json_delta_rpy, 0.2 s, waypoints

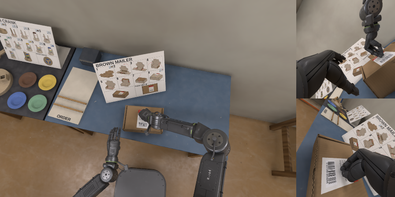R 526 4 87, 0 1 -100, 64 76 0, 0, tips 9 32 102, 17 39 104, 3 40 105, -10 42 102, -23 44 92. L 401 128 147, 75 0 -66, -66 0 -75, 81, tips 12 10 103, 18 -89 104, 3 -89 105, -11 -89 103, -23 -87 86. Base. Camera 271 -35 1098, 36 2 -93, 8 -100 1

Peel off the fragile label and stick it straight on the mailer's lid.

{"right": {"position": {"x": -13.5, "y": -0.2, "z": 7.4}, "rotation": {"roll": -0.1, "pitch": 0.2, "yaw": 0.0}, "thumb": {"thumb_x": 0.0, "thumb_y": 0.6, "thumb_z": -0.2}, "index": {"index_x": 0.0, "index_y": -0.1, "index_z": 0.0}, "middle": {"middle_x": 0.3, "middle_y": -0.6, "middle_z": 0.0}}, "left": {"position": {"x": -1.4, "y": 61.6, "z": 19.0}, "rotation": {"roll": 0.2, "pitch": 3.1, "yaw": 0.0}, "thumb": {"thumb_x": 0.0, "thumb_y": 0.6, "thumb_z": -0.2}, "index": {"index_x": -0.1, "index_y": 0.0, "index_z": 0.1}, "middle": {"middle_x": 0.0, "middle_y": -0.4, "middle_z": -0.1}, "ring": {"ring_x": 0.1, "ring_y": -0.3, "ring_z": -0.1}, "little": {"little_x": 0.0, "little_y": -1.1, "little_z": -0.4}}, "base": {"forward": 0.1, "left": 0.1, "turn_left": 0.0}}
